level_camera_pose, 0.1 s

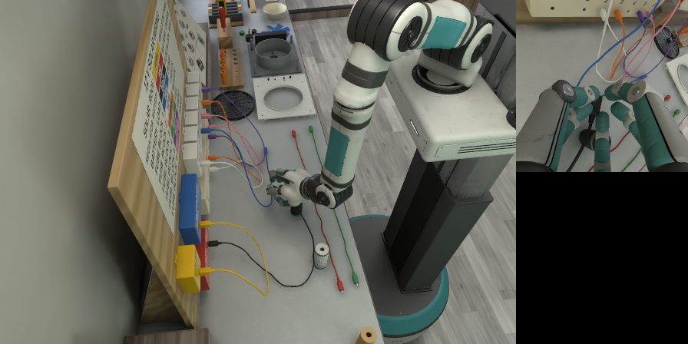R 11 886 700, -54 62 57, 83 25 51, 23, tips 0 -19 147, 18 -6 147, 11 16 146, -12 17 147, -19 -7 147. Base. Camera 1059, -4 76 65, 100 5 0
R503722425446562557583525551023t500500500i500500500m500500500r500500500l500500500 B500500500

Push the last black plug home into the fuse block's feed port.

R498721430437562548573524564008t500501500i499500500r500485494l504514496
